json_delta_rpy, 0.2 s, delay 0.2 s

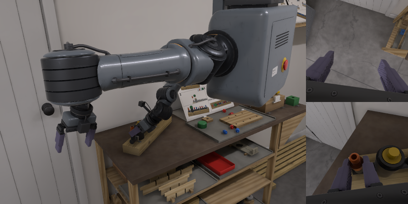R 523 39 112, 74 20 -64, 26 -96 0, 26. L 407 433 269, 31 16 -94, -15 -97 -21, 94. Base. Camera -289 824 692, 61 -71 -36, -77 -64 -5

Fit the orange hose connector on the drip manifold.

{"right": {"position": {"x": -1.2, "y": -0.3, "z": -6.4}, "grip": 0.17}}
